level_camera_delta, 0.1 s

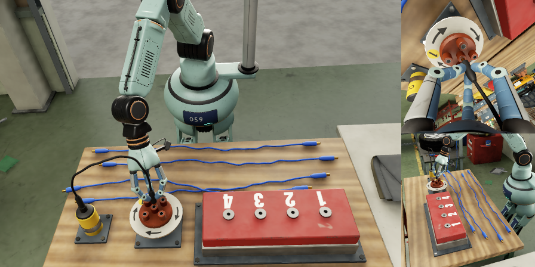R -195 795 587, 12 90 -43, 29 -44 -85, 11, tips 0 -13 145, 13 7 146, -12 7 146. Base. Camera 960, -5 69 72, 100 7 0

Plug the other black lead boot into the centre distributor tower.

R497508494500500500489t500512494i480490488m519493489 B500500500
